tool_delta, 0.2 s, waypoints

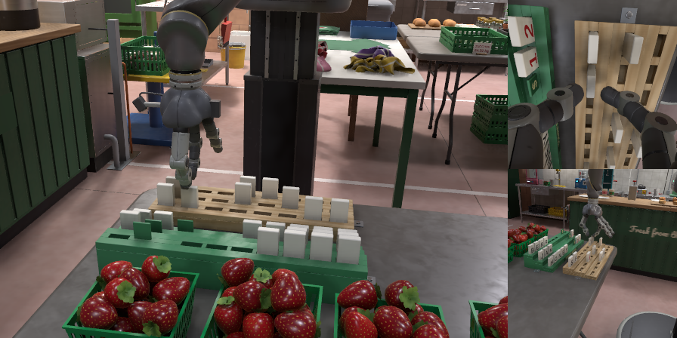R -122 394 920, 0 100 0, 17 0 99, 20, tips 0 -23 176, 30 125 157, 0 20 178, -30 124 157. Base. Camera 500, 1 38 92, 100 -2 0

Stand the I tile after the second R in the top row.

R500501521501500500501t500500500i500500500m500500500r500500500 B500500500
